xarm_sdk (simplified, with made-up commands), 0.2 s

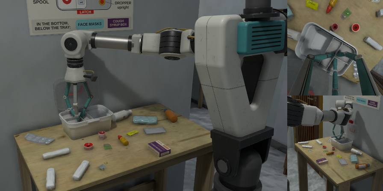R 625 189 73, 0 0 -100, -2 100 0, 10, tips 0 -10 200, 10 6 199, -10 6 199. Base. Camera -397 578 558, 78 -53 -35, -55 -83 3
arm.set_servo_cartesian([624.9, 189.5, 72.6, -179.8, -0.2, -179.1])
arm.set_gripper_position(46)
arm.move_thumb(0.0, -9.7, 199.6)
arm.move_index(10.3, 5.9, 199.4)
arm.move_middle(-10.3, 6.0, 199.3)
base.move(0.0, 0.0, 0.0)

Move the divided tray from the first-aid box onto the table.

arm.set_servo_cartesian([625.0, 189.6, 72.3, -179.8, -0.2, -179.1])
arm.set_gripper_position(0)
arm.move_thumb(0.0, -6.3, 199.6)
arm.move_index(4.9, 3.1, 199.6)
arm.move_middle(-7.5, 4.7, 199.3)
base.move(0.0, 0.1, 0.0)
